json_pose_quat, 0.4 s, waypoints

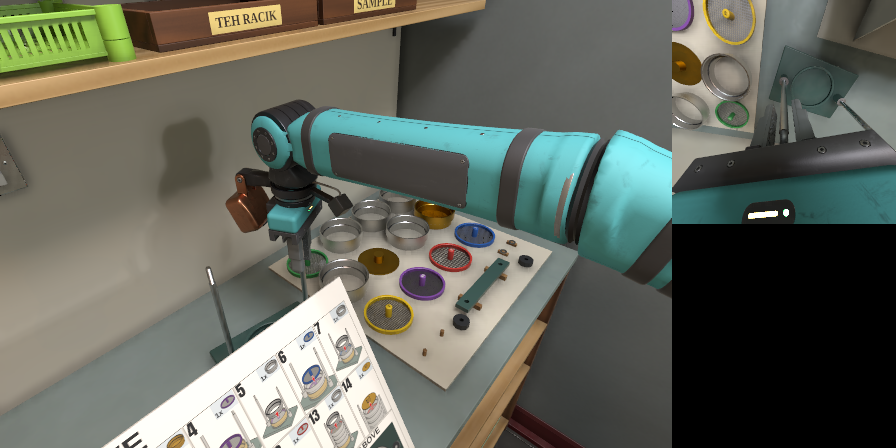R 733 195 985, 0 0 -100, -63 77 0, 23. Base. Camera 252 413 1407, 71 -43 -56, -54 -84 -3
{"arm": {"position": [0.733, 0.195, 0.985], "rotation": [0.000, -0.337, 0.942, 0.000], "gripper": 0.023}, "base": [0.000, 0.000, 0.000]}

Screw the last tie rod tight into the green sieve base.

{"arm": {"position": [0.734, 0.195, 0.977], "rotation": [0.000, -0.371, 0.929, 0.001]}}
